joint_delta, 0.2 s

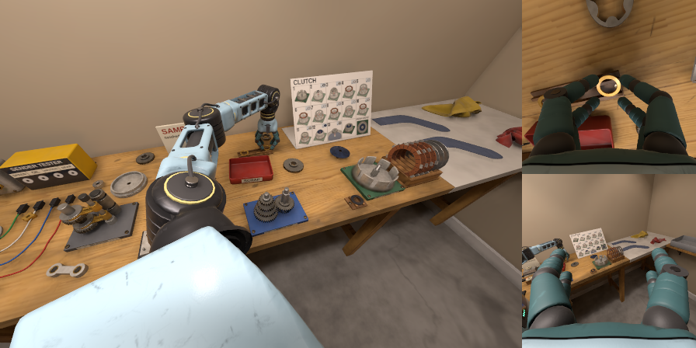R joints 17 58 58 120 -59 86 -92, 335 -338 1349, 67 74 -7, 73 -68 -9, 112, tips 19 -66 131, 19 66 131, -19 66 131, -19 -66 131. L joints 68 72 -67 54 -96 87 -49, 454 617 914, 0 0 -100, 87 -50 1, 27, tips 19 22 131, 19 -21 131, -19 -22 131, -19 21 131. Torso joints 693. Base. Head 59 46. Camera 94 70 1395, 36 60 -72, 86 -51 0

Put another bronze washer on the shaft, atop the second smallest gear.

L497498498498498496500499t500501500i500500500m500500500r500500500 B500500500
